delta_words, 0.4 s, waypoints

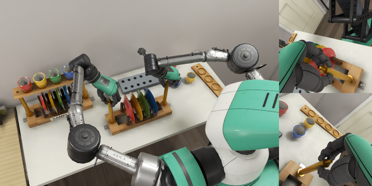R 138 917 748, 0 100 0, 86 0 50, 9, tips 15 34 124, 25 59 126, 6 58 125, -9 40 60, -21 40 54. L -112 919 645, 0 100 0, -97 0 24, 11, tips 16 -35 124, 24 -62 125, 6 -61 125, -10 -40 60, -21 -40 54. Base. Camera 1946, 1 80 60, 100 -2 0

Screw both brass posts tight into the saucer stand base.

R left 1 close 9t501510497i498492498m500495498r499501497l500501498 L right 0 cw 14 close 11t500493498i499505499m499503499r500499497l500499498 B500500500
